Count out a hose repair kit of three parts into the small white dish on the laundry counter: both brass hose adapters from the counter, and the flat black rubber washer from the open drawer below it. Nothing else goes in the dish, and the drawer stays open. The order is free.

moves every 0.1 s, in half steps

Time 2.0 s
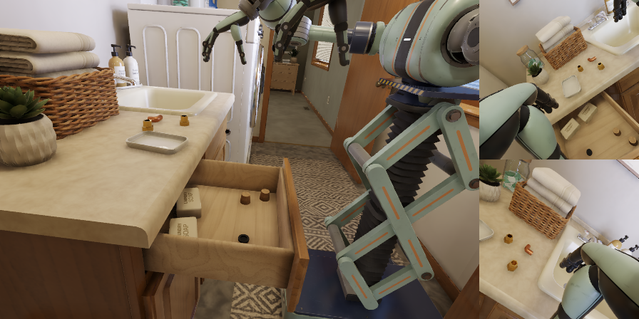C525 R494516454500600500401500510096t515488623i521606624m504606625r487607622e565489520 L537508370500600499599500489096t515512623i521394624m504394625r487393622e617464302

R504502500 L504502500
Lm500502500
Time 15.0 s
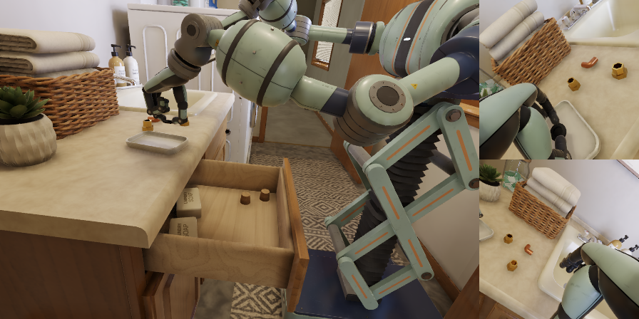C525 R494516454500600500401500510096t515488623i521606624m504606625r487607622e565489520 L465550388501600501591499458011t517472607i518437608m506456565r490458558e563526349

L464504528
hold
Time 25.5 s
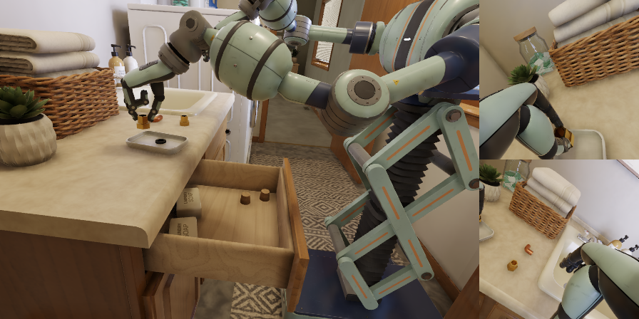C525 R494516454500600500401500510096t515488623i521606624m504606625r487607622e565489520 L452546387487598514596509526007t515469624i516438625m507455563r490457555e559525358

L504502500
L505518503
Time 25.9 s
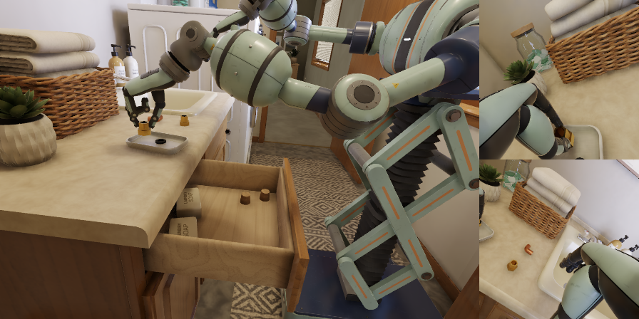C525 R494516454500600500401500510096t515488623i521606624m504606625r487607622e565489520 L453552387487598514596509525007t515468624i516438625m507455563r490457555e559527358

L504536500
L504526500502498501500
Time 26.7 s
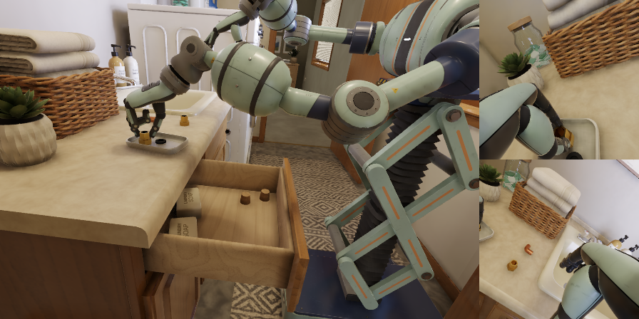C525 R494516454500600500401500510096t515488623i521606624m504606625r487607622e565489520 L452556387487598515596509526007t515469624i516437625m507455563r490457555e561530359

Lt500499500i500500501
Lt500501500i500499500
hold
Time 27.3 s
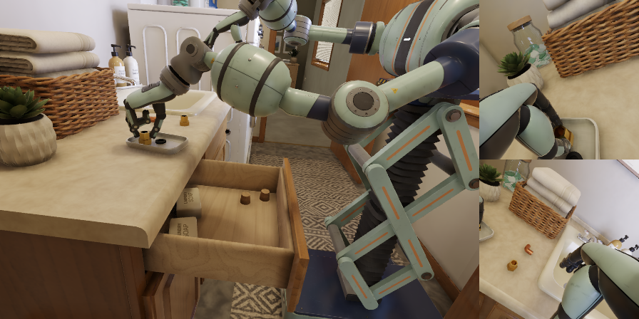C525 R494516454500600500401500510096t515488623i521606624m504606625r487607622e565489520 L452557387487598515596509526010t515470624i515435625m507455563r490457555e561530359

Lt500509500i500493500m500501505r500502505
Lt500507500m500500506r500501505
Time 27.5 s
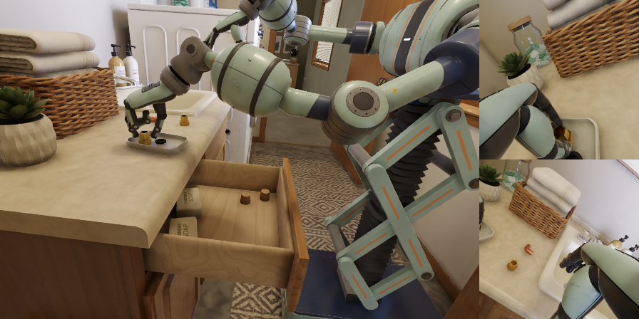C525 R494516454500600500401500510096t515488623i521606624m504606625r487607622e565489520 L452557387487598515596509526016t515475624i515431625m507456565r490457557e561530359

Lt500503500m500500506r500501505
Lm500500506r500501505
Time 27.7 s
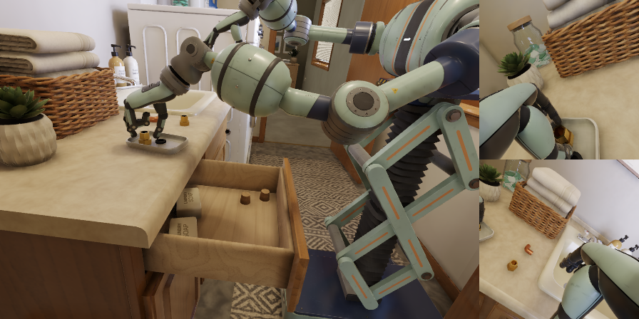C525 R494516454500600500401500510096t515488623i521606624m504606625r487607622e565489520 L452557387487598515596509526021t515478624i515429625m507456569r490458560e561530359

Lr500501505
L506490501r500501504
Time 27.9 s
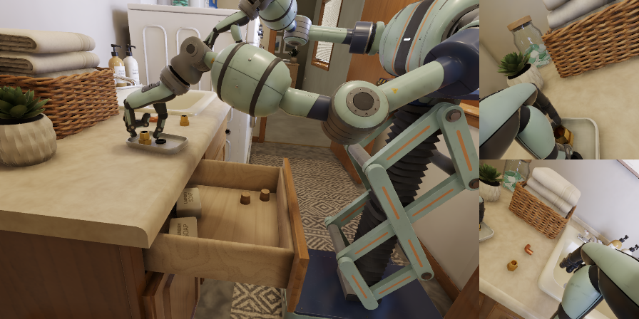C525 R494516454500600500401500510096t515488623i521606624m504606625r487607622e565489520 L452557387487598515596509526020t515478624i515428625m507456573r490459564e561530359

L507470504m500500501
L514456519503500499500
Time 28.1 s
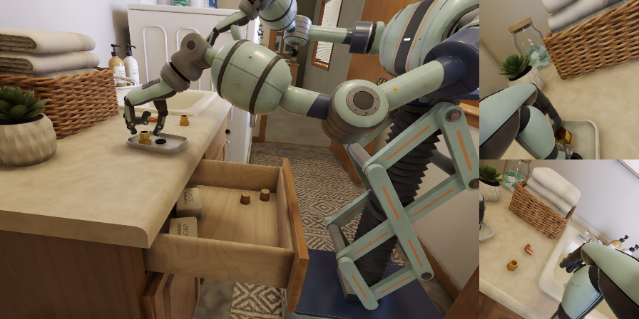C525 R494516454500600500401500510096t515488623i521606624m504606625r487607622e565489520 L453554388487598515596509526020t515478624i515428625m507456573r490460566e560529359

L528452545505500498500
L539462571510500499500
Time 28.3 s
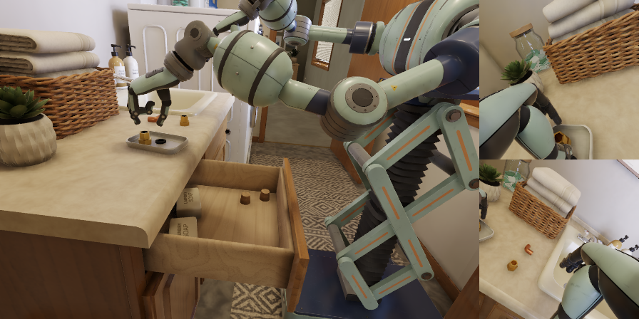C525 R494516454500600500401500510096t515488623i521606624m504606625r487607622e565489520 L455548392487598517596508526020t515478624i515428625m507456574r490460566e560528359

L544474586513500498500e489496537
L549484593515500497500e488498539
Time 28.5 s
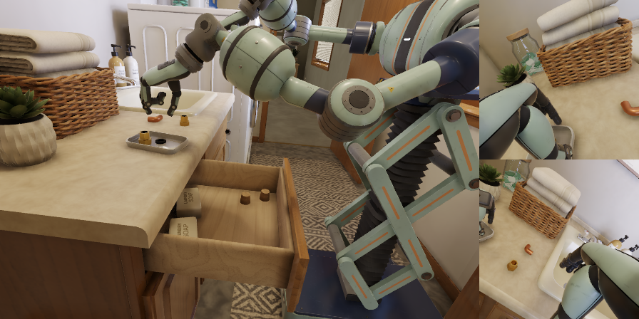C525 R494516454500600500401500510096t515488623i521606624m504606625r487607622e565489520 L459545402488597521596506527020t515478624i515428625m507456574r490460566e560530362

L549486593515500497500
L543488583514500496500
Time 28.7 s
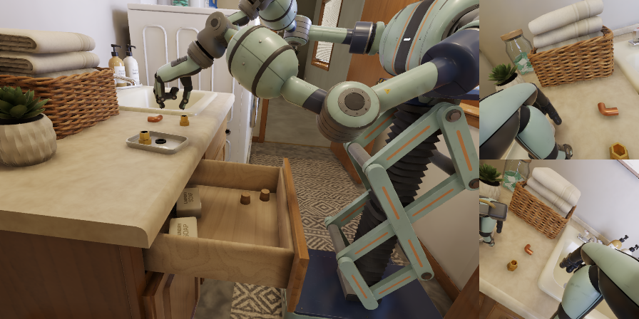C525 R494516454500600500401500510096t515488623i521606624m504606625r487607622e565489520 L463544410489596526596504527020t515478624i515428625m507456574r490460566e560531364

L537488570513500498500
L526494548508500498500
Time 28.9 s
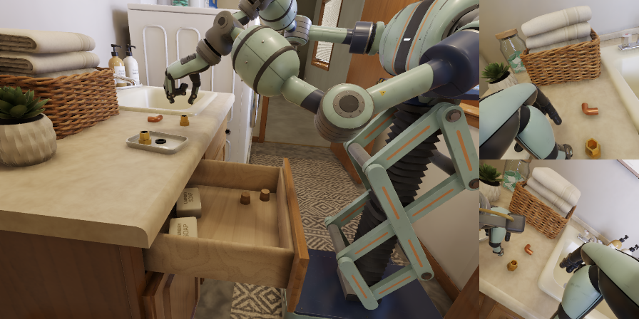C525 R494516454500600500401500510096t515488623i521606624m504606625r487607622e565489520 L468542421490594531596501528020t515478624i515428625m507456574r490460566e560533368

L514498519504500497500
L505498503
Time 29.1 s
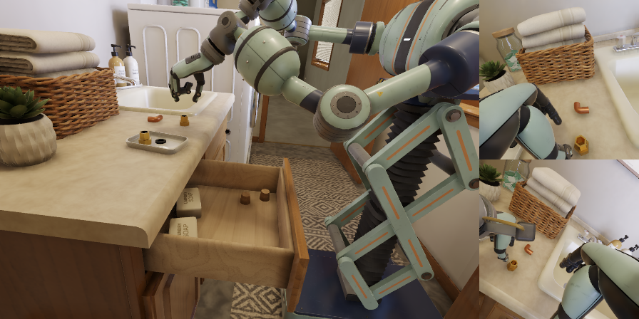C525 R494516454500600500401500510096t515488623i521606624m504606625r487607622e565489520 L470542423491594533596500528020t515478624i515428625m507456574r490460566e560533369

hold
L503502499
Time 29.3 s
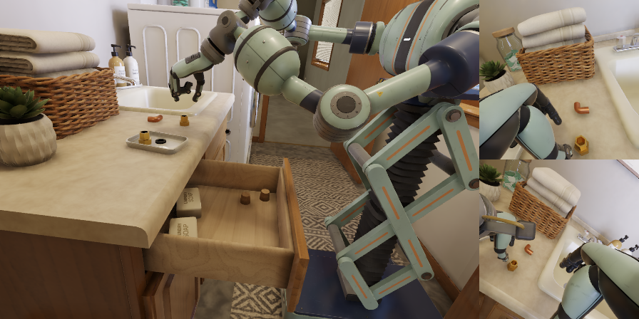C525 R494516454500600500401500510096t515488623i521606624m504606625r487607622e565489520 L470542423491594533596500528020t515478624i515428625m507456574r490460566e560533369

hold
hold
L504502500
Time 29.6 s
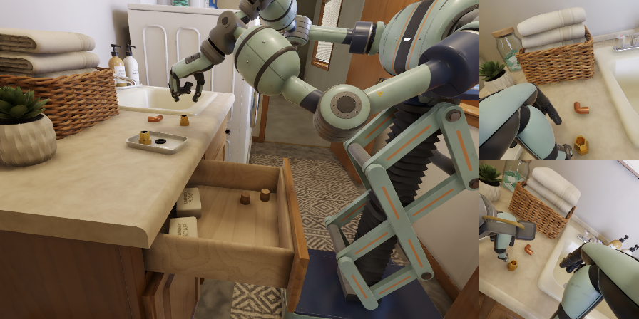C525 R494516454500600500401500510096t515488623i521606624m504606625r487607622e565489520 L470542423491594533596500528020t515478624i515428625m507456574r490460566e560533369

hold
hold
hold
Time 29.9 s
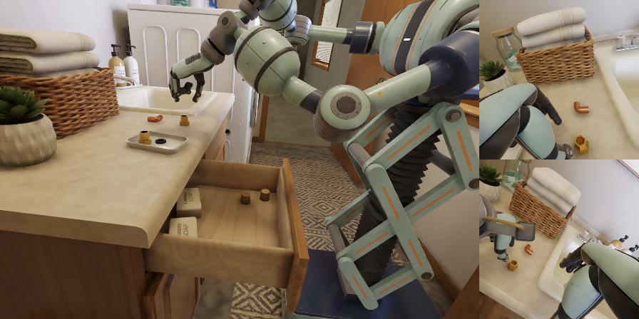C525 R494516454500600500401500510096t515488623i521606624m504606625r487607622e565489520 L470542423491594533596500528020t515478624i515428625m507456574r490460566e560533369

L498524512t500501500i500499500
L492548523
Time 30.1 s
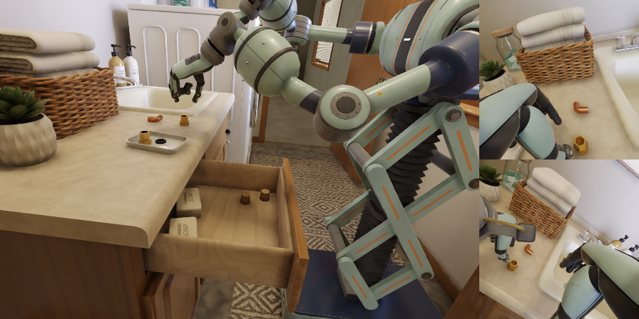C525 R494516454500600500401500510096t515488623i521606624m504606625r487607622e565489520 L469544424491594533596500528021t515478624i515428625m507456574r490460566e560534370

L490558526
L492554523
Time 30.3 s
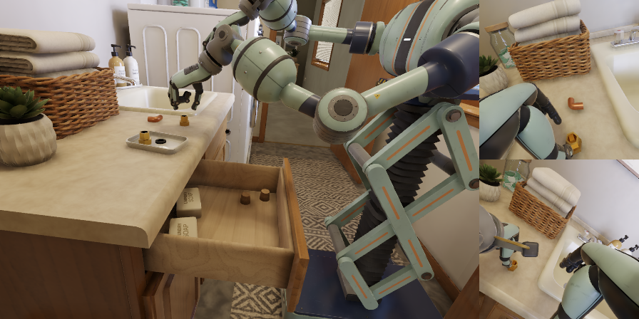C525 R494516454500600500401500510096t515488623i521606624m504606625r487607622e565489520 L468550427491594533596500528021t515478624i516427625m507456574r490460566e561535373

L498548517
L500534512
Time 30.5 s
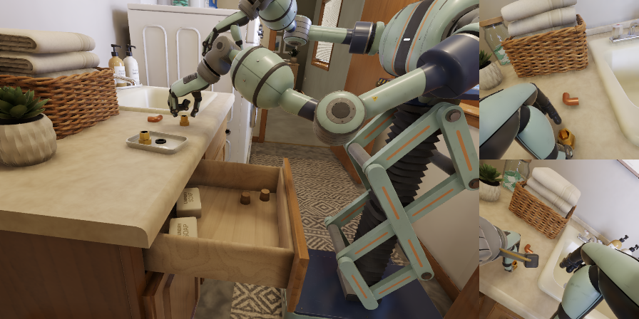C525 R494516454500600500401500510096t515488623i521606624m504606625r487607622e565489520 L467556429491594533596500528022t515478624i516427625m507456574r490460566e561537375

L502516505
hold
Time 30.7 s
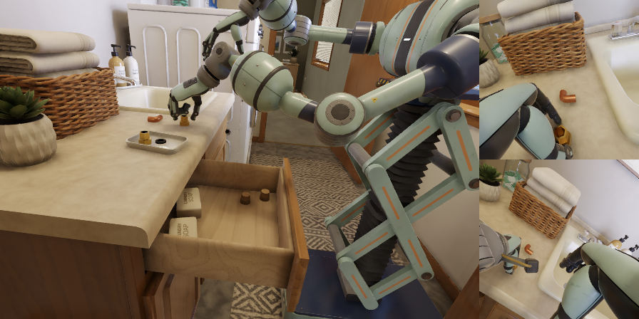C525 R494516454500600500401500510096t515488623i521606624m504606625r487607622e565489520 L467558430491594533596500528022t515479624i516427625m507456574r490460566e562538375

hold
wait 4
L504500497
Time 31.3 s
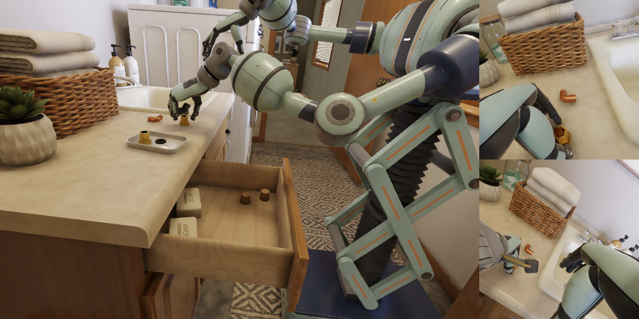C525 R494516454500600500401500510096t515488623i521606624m504606625r487607622e565489520 L467558430491594533596500528022t515479624i516427625m507456574r490460566e562538375

hold
hold
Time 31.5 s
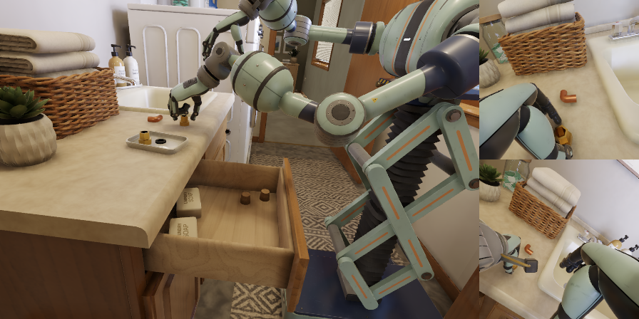C525 R494516454500600500401500510096t515488623i521606624m504606625r487607622e565489520 L467558430491594533596500528022t515479624i516427625m507456574r490460566e562538375

L504500500
Lt500496500i499503500
Lt500495500i499505500
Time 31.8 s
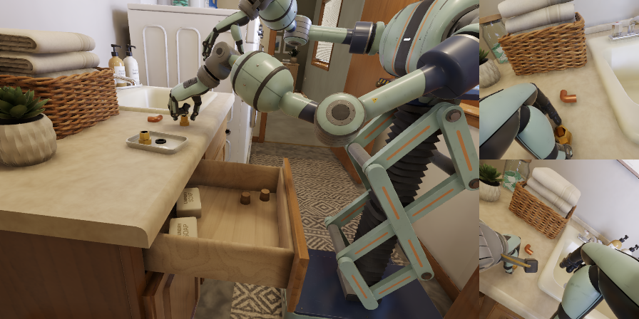C525 R494516454500600500401500510096t515488623i521606624m504606625r487607622e565489520 L467558430491594533596500528019t515477624i515429625m507456574r490460566e562538375

Lt500495500i500505500
Lt500496500i500505500
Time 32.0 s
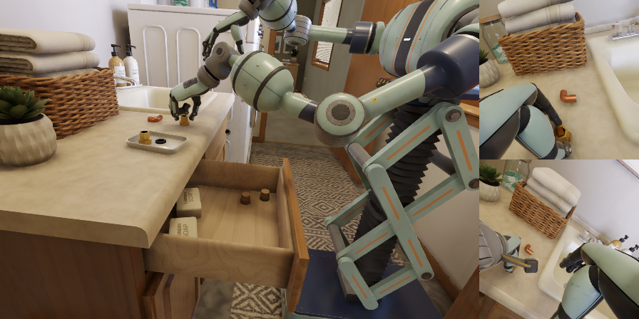C525 R494516454500600500401500510096t515488623i521606624m504606625r487607622e565489520 L467558430491594533596500528014t515474624i515432625m507456574r490460566e562538375

Lt500496500i500505500
Lt500496500i500505500
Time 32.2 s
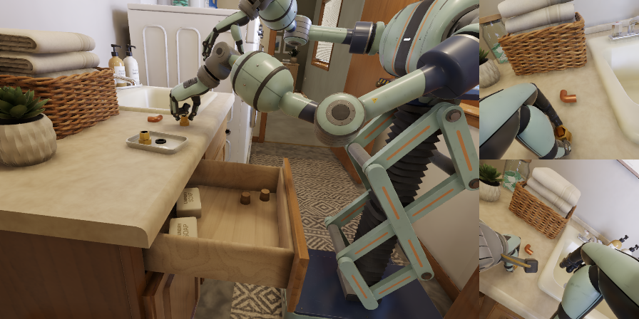C525 R494516454500600500401500510096t515488623i521606624m504606625r487607622e565489520 L467558430491594533596500528010t515471624i515435626m507456574r490460566e562538375

Lt500496500i501505500
Lt500496500i501506500
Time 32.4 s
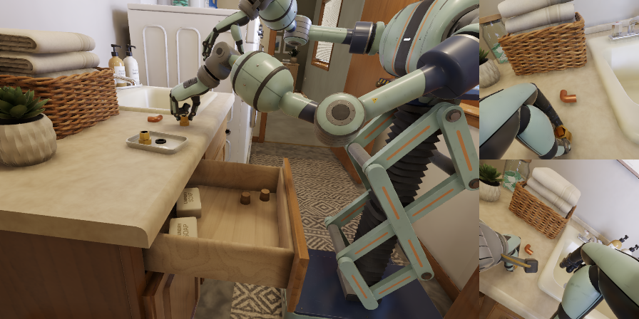C525 R494516454500600500401500510096t515488623i521606624m504606625r487607622e565489520 L467558430491594533596500528008t515470625i515437626m507456574r490460566e562538375

Lt500498499i500504499
Lt501492497i501509497m500500498r500500498
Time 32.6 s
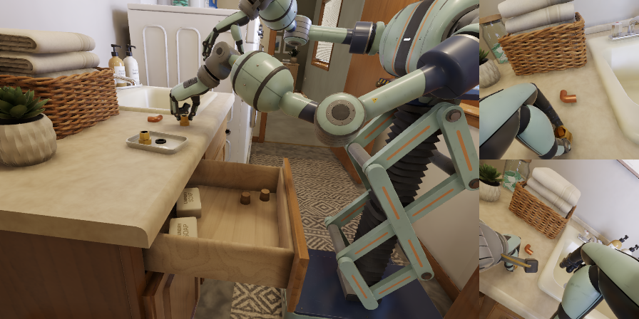C525 R494516454500600500401500510096t515488623i521606624m504606625r487607622e565489520 L467558430491594533596500528008t515470625i515438626m507456574r490460566e562538375

Lt501486496i502513495m500500497r500500497
Lt501485496m500500497r500500497
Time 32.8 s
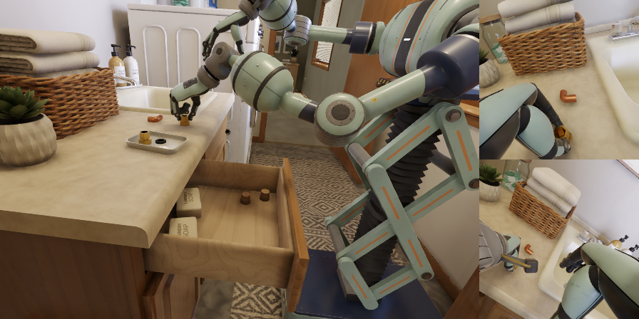C525 R494516454500600500401500510096t515488623i521606624m504606625r487607622e565489520 L467558430491594533596500528007t515469624i515439625m507456571r490460564e562538375

L503490499i502513496m500500497r500500497
L504472500m500500497r500500497
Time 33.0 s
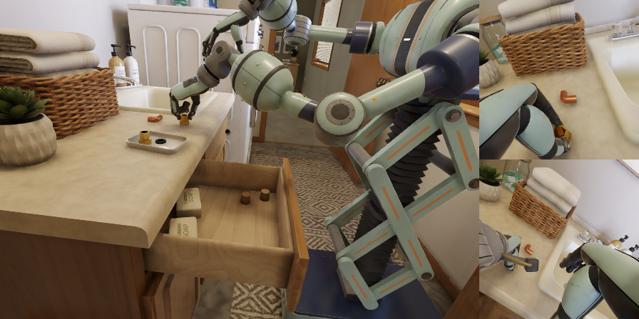C525 R494516454500600500401500510096t515488623i521606624m504606625r487607622e565489520 L467556430491594533596500528007t515469624i515438625m507456570r490460562e562538375

L505452491499498502500m500500497r500500497
L505440475499496502500m500500497r500500497
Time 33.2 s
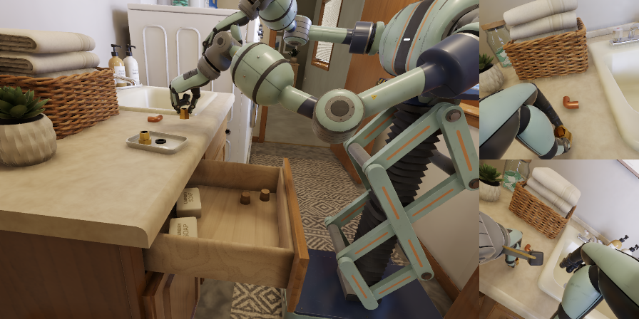C525 R494516454500600500401500510096t515488623i521606624m504606625r487607622e565489520 L467550429490594532596501529007t515469624i515438625m507456568r490460560e561536375

L505452446500494500500
L506478414501492498500m500500497r500499497e496482457
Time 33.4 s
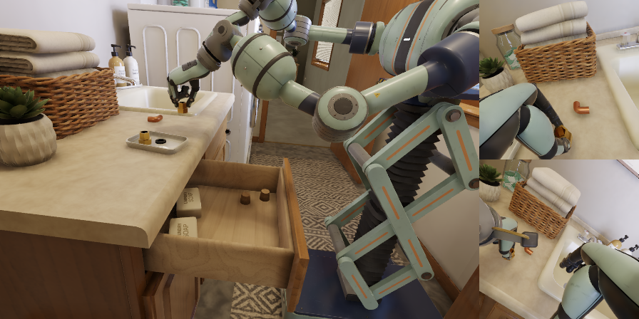C525 R494516454500600500401500510096t515488623i521606624m504606625r487607622e565489520 L467546422489594532595500531007t515469624i515438625m507456566r490459558e560534372

L503496394501492498500
L502502387502492501500m500500497
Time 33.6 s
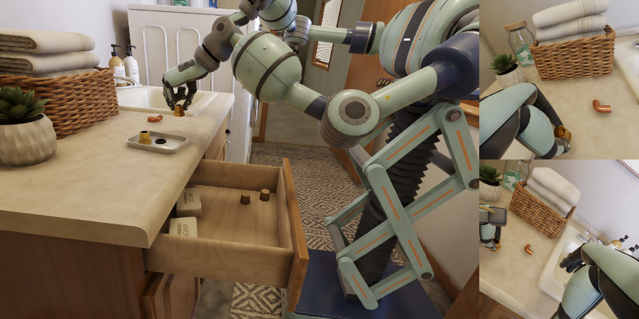C525 R494516454500600500401500510096t515488623i521606624m504606625r487607622e565489520 L467546410488594532594500534007t515469624i515438625m507456565r490459557e561534364

L505504391502492501500m500499498r500499499
L506504394500492500500
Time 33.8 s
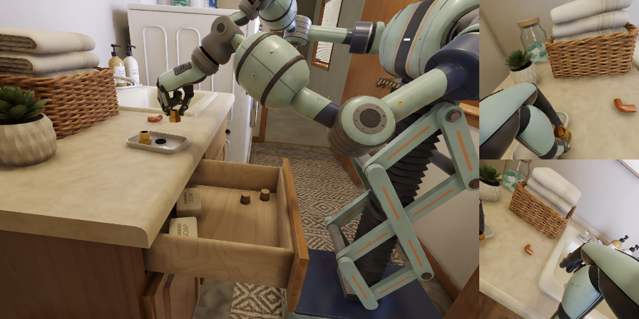C525 R494516454500600500401500510096t515488623i521606624m504606625r487607622e565489520 L467546398487594532593500537007t515469624i515438625m507455563r490458556e564536357

L504504404500492500500
L503502420500494500500
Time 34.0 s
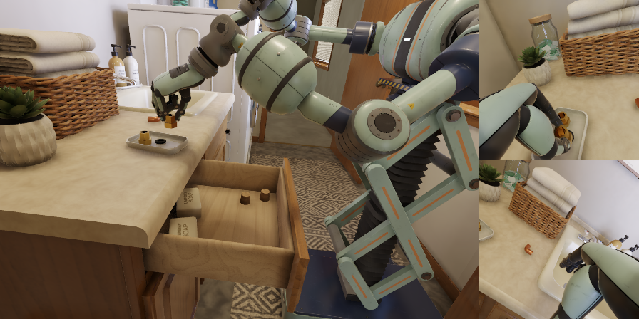C525 R494516454500600500401500510096t515488623i521606624m504606625r487607622e565489520 L467546388486594532592500540007t515469624i515438625m507455563r490458556e567536351

L503502445500496500500
L504502477
